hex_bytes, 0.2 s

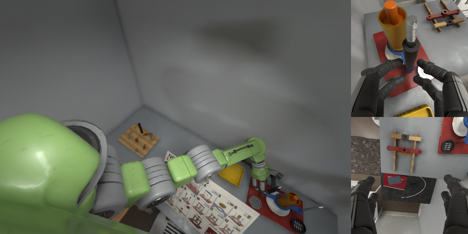R 574 599 -186, 0 100 0, 46 0 89, 126, tips 18 -74 147, 18 74 147, -18 74 147, -18 -74 147. L 446 744 160, 39 77 -51, -80 1 -60, 25, tips 18 21 147, 18 -20 147, -18 -15 145, -18 15 145. Base. Head 28 50. Camera 864, 0 77 64, 100 0 0

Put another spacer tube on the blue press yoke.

8008008008008008000008008008008008008008008008008008008008F47FE6C4800800800C498008008008008008008007F380780081B80C800800800800800
